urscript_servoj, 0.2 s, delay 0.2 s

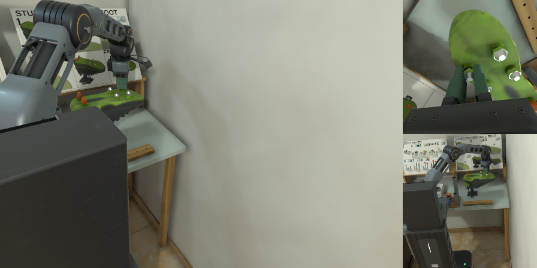R joints 48 47 66 -1 67 74, 444 -432 218, -1 -1 -100, -85 52 0, 16. Torso joints 555. Base. Camera -442 12 689, 57 -60 -57, -65 -75 14
servoj([0.8407, 0.8273, 1.1462, -0.0104, 1.1703, 1.2868])
rq_move(212)
set_torso([0.555])
set_base([0.000, 0.000, 0.0000])

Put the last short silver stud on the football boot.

servoj([0.8430, 0.8286, 1.1527, -0.0054, 1.1655, 2.1636])
rq_move(230)
set_base([0.000, 0.000, 0.0001])
